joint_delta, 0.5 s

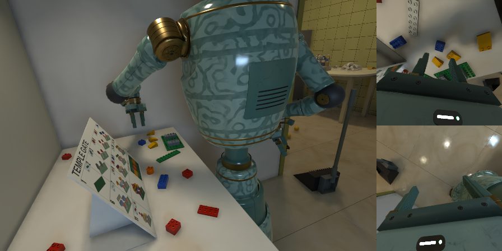R joints -44 9 0 117 134 111 113, 26 -335 732, -34 -30 -89, -62 78 -3, 110. L joints 51 35 -52 70 104 -127 101, 472 312 871, -26 5 -96, 48 -86 -18, 50. Torso joints 395. Base. Camera -567 457 1240, 85 -37 -37, -42 -90 -8

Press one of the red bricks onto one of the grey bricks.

R500500500500500500500500 L492556536453391615543500 B500500500
